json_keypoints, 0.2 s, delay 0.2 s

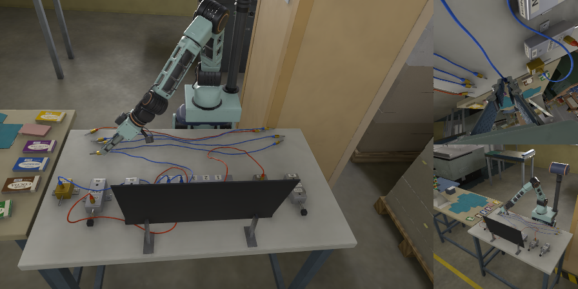R 393 -412 1030, 2 -68 -73, 98 -13 15, 11. Base. Camera 1202 -153 1809, -72 14 -68, 11 99 9
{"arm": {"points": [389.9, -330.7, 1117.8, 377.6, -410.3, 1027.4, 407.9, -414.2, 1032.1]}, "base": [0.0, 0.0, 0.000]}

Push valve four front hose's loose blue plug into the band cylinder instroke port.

{"arm": {"points": [395.9, -350.9, 1178.3, 392.4, -409.4, 1073.1, 410.7, -415.8, 1078.0]}, "base": [0.0, 0.1, 0.000]}
